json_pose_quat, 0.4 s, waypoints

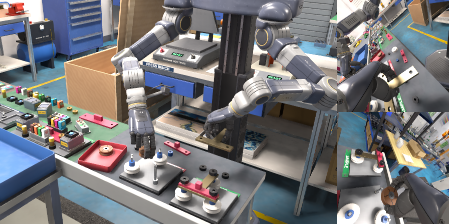R 612 11 135, 0 0 -100, 65 76 0, 46, tips 14 15 124, 24 77 125, 6 75 125, -10 41 58, -21 40 53. L 423 180 151, 0 0 -100, 0 100 0, 22, tips 15 -28 124, 24 -65 125, 6 -66 125, -10 -43 56, -22 -42 51. Base. Camera 1419 593 746, -77 -48 -43, -54 84 3
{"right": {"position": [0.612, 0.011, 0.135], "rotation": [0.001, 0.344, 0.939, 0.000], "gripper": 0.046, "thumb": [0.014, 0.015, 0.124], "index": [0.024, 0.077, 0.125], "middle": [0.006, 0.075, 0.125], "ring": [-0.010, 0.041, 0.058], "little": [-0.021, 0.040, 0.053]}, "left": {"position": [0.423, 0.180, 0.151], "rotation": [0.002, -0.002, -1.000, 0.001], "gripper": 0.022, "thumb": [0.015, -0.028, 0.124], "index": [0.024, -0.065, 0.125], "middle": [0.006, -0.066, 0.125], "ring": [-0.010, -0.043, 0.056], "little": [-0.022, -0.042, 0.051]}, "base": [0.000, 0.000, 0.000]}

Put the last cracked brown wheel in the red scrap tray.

{"right": {"position": [0.610, -0.097, 0.129], "rotation": [0.002, 0.220, 0.976, 0.000], "gripper": 0.031, "thumb": [0.016, 0.035, 0.121], "index": [0.023, 0.066, 0.124], "middle": [0.006, 0.066, 0.123], "ring": [-0.010, 0.042, 0.056], "little": [-0.021, 0.041, 0.051]}, "left": {"position": [0.423, 0.179, 0.151], "gripper": 0.007, "thumb": [0.017, -0.052, 0.117], "index": [0.023, -0.054, 0.122], "middle": [0.005, -0.054, 0.120], "ring": [-0.011, -0.042, 0.056]}}
